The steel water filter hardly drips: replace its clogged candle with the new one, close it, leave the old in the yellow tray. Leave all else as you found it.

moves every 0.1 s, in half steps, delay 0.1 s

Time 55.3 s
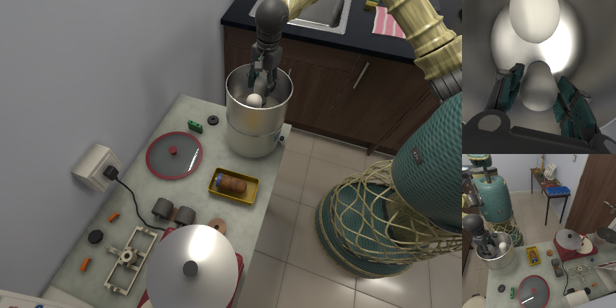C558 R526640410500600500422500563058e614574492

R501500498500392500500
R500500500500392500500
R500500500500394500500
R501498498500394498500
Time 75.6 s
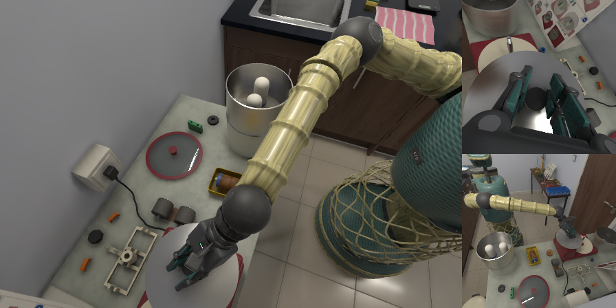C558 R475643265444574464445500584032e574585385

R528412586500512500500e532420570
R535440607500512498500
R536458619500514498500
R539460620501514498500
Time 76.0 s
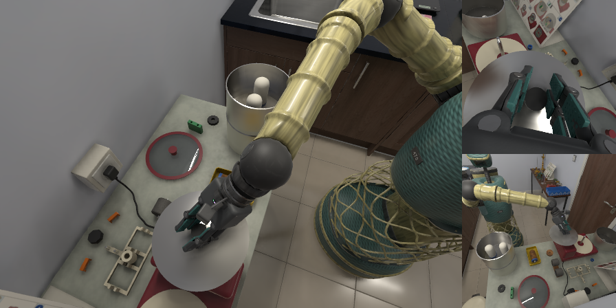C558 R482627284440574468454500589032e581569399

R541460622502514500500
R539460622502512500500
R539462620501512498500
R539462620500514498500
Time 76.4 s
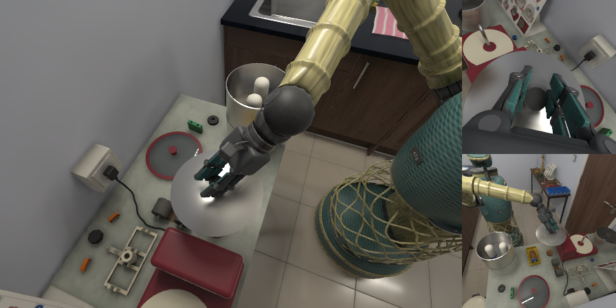C558 R490619309437574475462500593032e591555420

R539466622500514498500e558458591
R540468624501514498500
R540474624501514498500
R540480624502514500500
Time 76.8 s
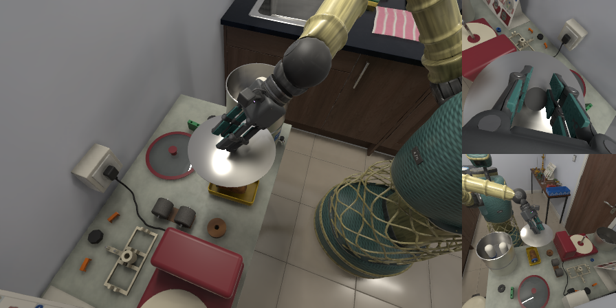C558 R498612335436574481472500596032e603547440

R540484624502514500500
R542488626500514498500
R540494626500514498500
R540498626501512498500
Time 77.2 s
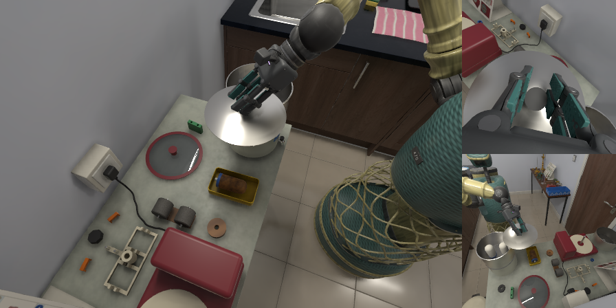C558 R506609358434574486480500598032e617544460

R540498626502512500500
R540502624502514500500
R537512614501514498500
R531524597500512498500
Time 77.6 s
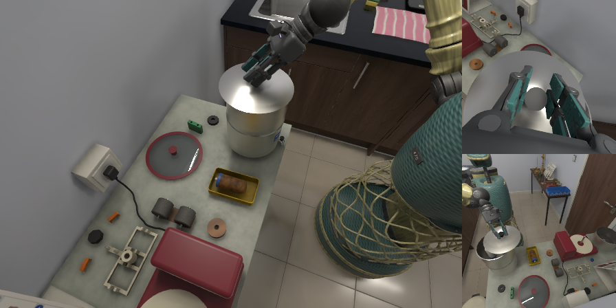C558 R516609388433574494491500600032e631546479

R519532559
R508530525
R500518502
hold
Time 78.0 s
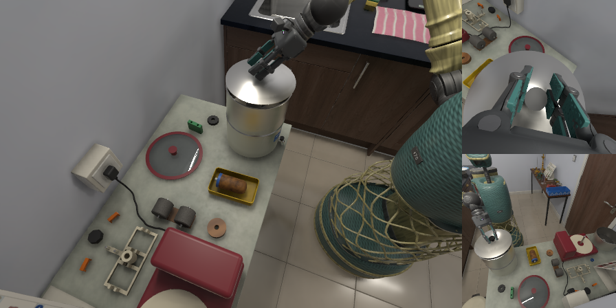C558 R519615399433574496494501600032e638550489

hold
hold
R499504502
R499510502
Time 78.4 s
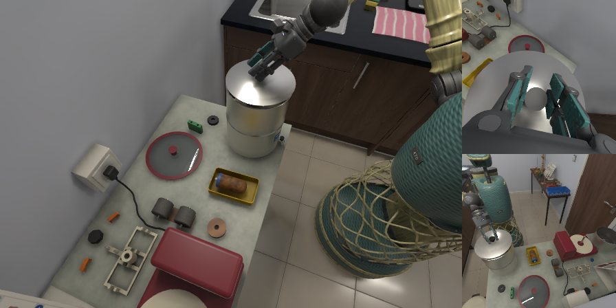C558 R519615399433574496495500600032e638550489

R500514502
R500512500
R500510500
R500508500
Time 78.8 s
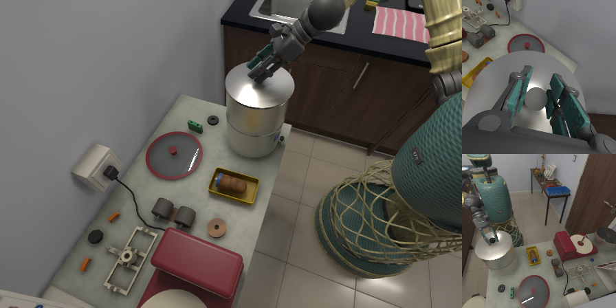C558 R519618400433574496495500600032e637550489

R502504500
R501500498
hold
hold
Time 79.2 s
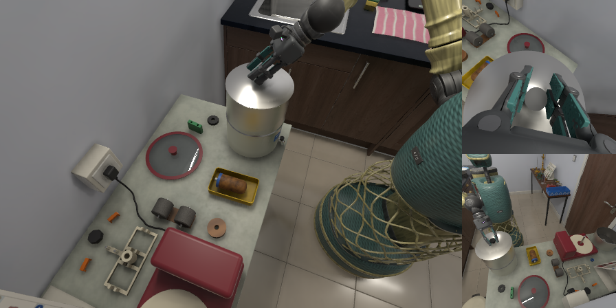C558 R519619400433574496495500600032e637550489

R500500500500500500532
R502496500
R504476499
R510450499500500500540
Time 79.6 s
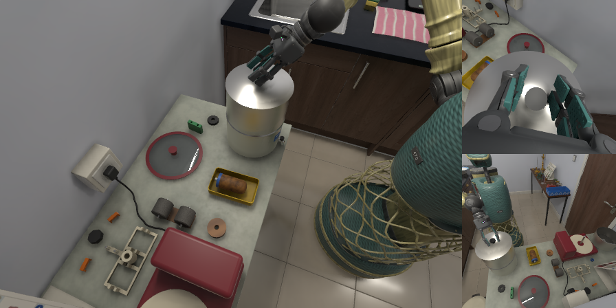C558 R519618400433574497495500600058e637550489

R523422500500500500540
R535404501500500500536
R546394501
R548400502
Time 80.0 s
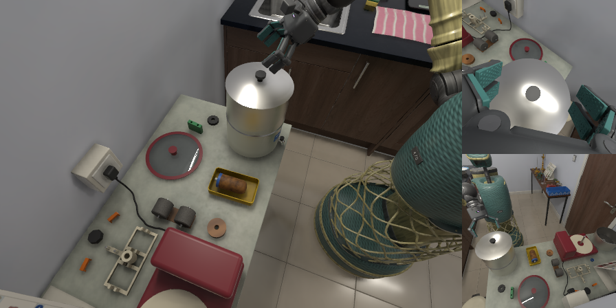C558 R525601400433574496495500600112e644547490

R539422500
R527446499e514504513
R512472499e499512513
hold
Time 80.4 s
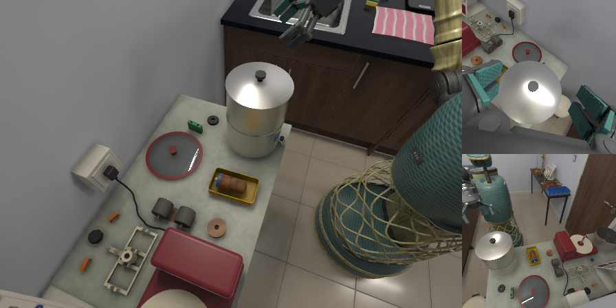C558 R532586400433574497495500600112e651545492

hold
hold
R500500500
hold
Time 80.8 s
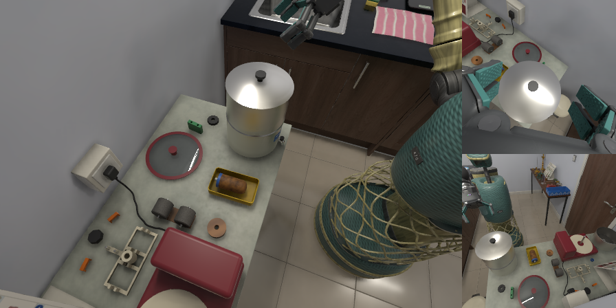C558 R532585400433574497495500600112e651546492

hold
hold
hold
hold
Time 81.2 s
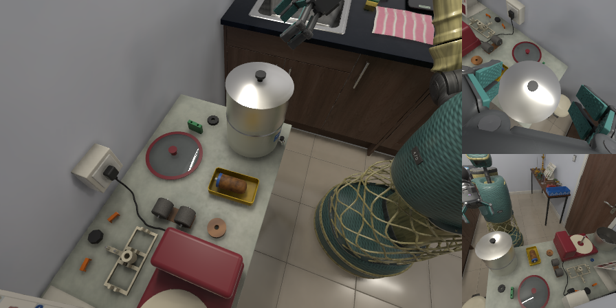C558 R532585400433574497495500600112e651546492

hold
hold
hold
hold
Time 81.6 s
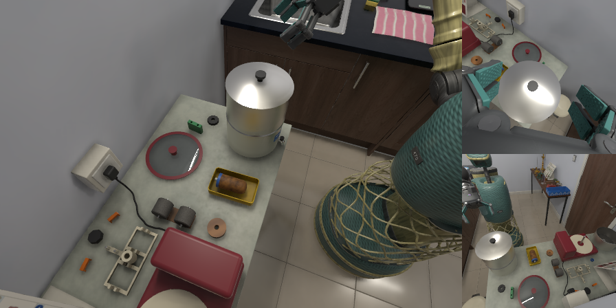C558 R532585400433574497495500600112e651546492

done
